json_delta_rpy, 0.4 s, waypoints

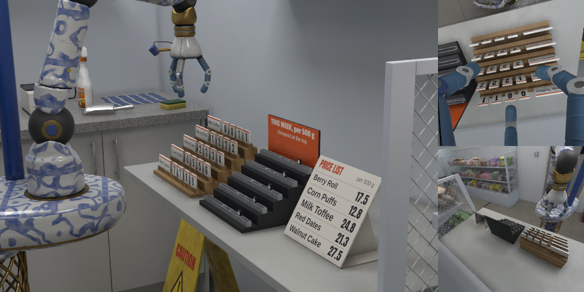R 426 202 279, 1 1 -100, 43 90 1, 81, tips 0 -54 147, 39 23 147, -39 23 147. Base. Camera 193 -1664 571, 16 96 -24, 98 -17 -2

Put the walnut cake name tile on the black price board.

{"arm": {"position": {"x": 2.4, "y": 25.5, "z": -13.3}, "rotation": {"roll": 0.5, "pitch": 0.0, "yaw": -11.5}, "grip": 0.33, "thumb": {"thumb_x": 0.0, "thumb_y": 16.6, "thumb_z": 0.0}, "index": {"index_x": -17.0, "index_y": -9.5, "index_z": 0.1}, "middle": {"middle_x": 17.0, "middle_y": -9.5, "middle_z": 0.1}}}
